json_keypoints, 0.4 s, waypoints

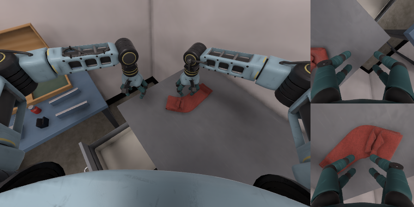R 520 -141 275, 0 -7 -100, -10 99 -7, 33, tips 18 -24 131, 19 24 131, -19 24 131, -19 -24 131. L 471 116 313, 1 0 -100, 19 98 0, 50, tips 19 33 131, 19 -33 131, -19 -33 131, -19 34 131. Base. Head 3 58. Camera 123 4 786, 52 3 -85, 5 -100 0
{"right": {"points": [520.2, -132.5, 394.8, 522.6, -167.0, 276.9, 517.5, -114.8, 273.3], "thumb": [18.3, -24.3, 131.2], "index": [18.6, 24.5, 131.0], "middle": [-18.6, 24.2, 131.0], "ring": [-18.6, -23.8, 130.9]}, "left": {"points": [470.5, 116.6, 433.2, 477.7, 150.6, 313.1, 464.4, 81.8, 313.2], "thumb": [18.6, 33.3, 130.9], "index": [18.6, -32.9, 131.0], "middle": [-18.6, -33.2, 130.9], "ring": [-18.6, 33.5, 130.8]}, "base": [0.0, 0.0, 0.000], "head": [0.050, 1.019]}

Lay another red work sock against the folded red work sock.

{"right": {"points": [490.5, -49.0, 368.6, 482.0, -91.0, 253.5, 491.8, -39.3, 246.1], "thumb": [18.3, -24.5, 131.3], "index": [18.6, 24.9, 131.1], "middle": [-18.6, 24.5, 131.0], "ring": [-18.6, -24.2, 131.0]}, "left": {"points": [457.1, 143.9, 436.2, 463.7, 178.4, 316.3, 450.5, 109.7, 316.2], "thumb": [18.6, 33.5, 131.1], "index": [18.6, -32.6, 130.9], "middle": [-18.6, -33.7, 130.9], "ring": [-18.6, 33.4, 130.9]}, "base": [0.0, -0.1, 0.001], "head": [0.050, 1.017]}
